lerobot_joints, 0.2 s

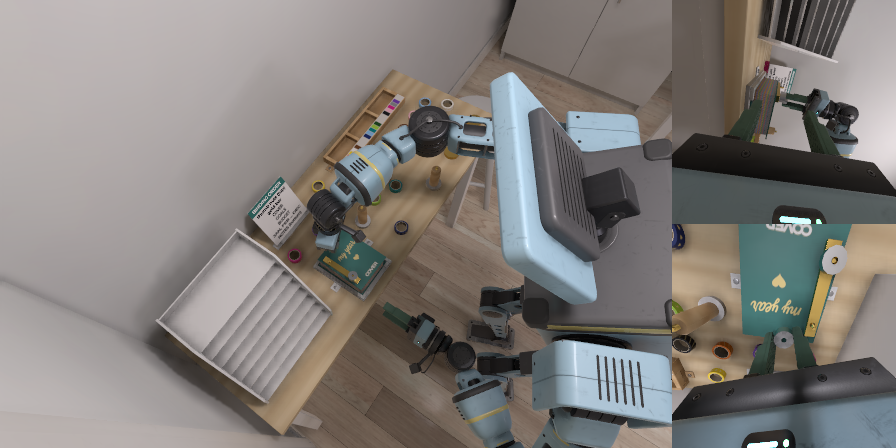R joints 114 11 -97 62 -89 82 -123, 608 -68 100, 0 0 -100, 10 100 0, 25. L joints 27 37 -53 123 113 35 -1, 436 88 70, 91 -42 1, 0 2 100, 60. Torso joints 413. Base. Camera 417 404 1224, 16 -42 -89, -98 -18 -9
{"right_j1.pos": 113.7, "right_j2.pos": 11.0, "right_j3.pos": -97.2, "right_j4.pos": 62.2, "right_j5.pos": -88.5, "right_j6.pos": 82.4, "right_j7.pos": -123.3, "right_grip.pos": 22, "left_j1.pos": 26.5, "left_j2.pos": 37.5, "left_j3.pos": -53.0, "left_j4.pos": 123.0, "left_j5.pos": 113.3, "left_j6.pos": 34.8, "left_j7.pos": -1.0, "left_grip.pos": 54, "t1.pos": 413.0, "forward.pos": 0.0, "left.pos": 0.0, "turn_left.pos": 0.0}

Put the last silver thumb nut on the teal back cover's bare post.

{"right_j1.pos": 113.5, "right_j2.pos": 10.9, "right_j3.pos": -97.3, "right_j4.pos": 61.9, "right_j5.pos": -88.7, "right_j6.pos": 82.1, "right_j7.pos": -123.3, "right_grip.pos": 13, "left_j1.pos": 26.5, "left_j2.pos": 37.5, "left_j3.pos": -53.0, "left_j4.pos": 123.0, "left_j5.pos": 113.2, "left_j6.pos": 34.8, "left_j7.pos": -0.9, "left_grip.pos": 54, "t1.pos": 413.0, "forward.pos": -0.1, "left.pos": 0.2, "turn_left.pos": 0.0}
